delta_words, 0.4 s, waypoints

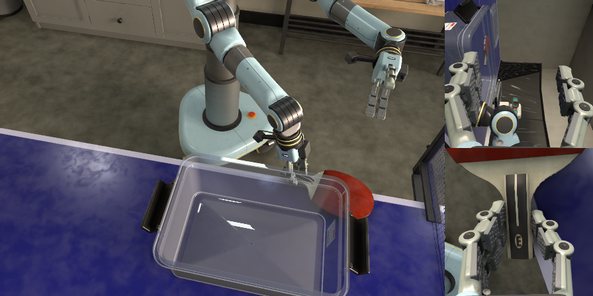R 212 874 569, 26 95 -15, -48 0 -88, 26. L 378 625 617, -34 0 -94, 0 -100 0, 80. Camera 885, 1 79 61, 100 -1 0

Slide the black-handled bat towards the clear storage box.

R left 2 tipaway 0 close 26 L left 1
